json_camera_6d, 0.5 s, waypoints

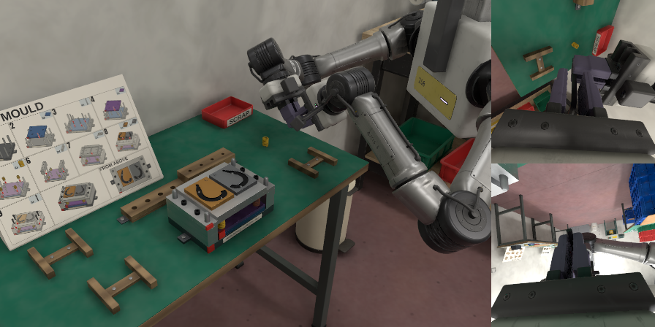R 120 -106 1115, 40 91 -8, 81 -32 48, 6. L 142 -108 1077, -40 27 88, -43 -90 8, 18. Base. Camera 754, 1 -83 -56
{"right": {"position": [0.120, -0.106, 1.115], "rotation": [-0.415, 0.264, 0.871, 0.815, -0.318, 0.485], "gripper": 0.006}, "left": {"position": [0.142, -0.108, 1.077], "rotation": [-0.809, 0.344, -0.477, -0.429, -0.900, 0.079], "gripper": 0.018}, "base": [0.000, 0.000, 0.000]}

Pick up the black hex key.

{"right": {"position": [0.120, -0.106, 1.115], "rotation": [-0.415, 0.264, 0.871, 0.815, -0.318, 0.485], "gripper": 0.000}, "left": {"position": [0.142, -0.109, 1.077], "rotation": [-0.809, 0.343, -0.477, -0.428, -0.900, 0.078], "gripper": 0.000}, "base": [0.000, 0.000, 0.000]}
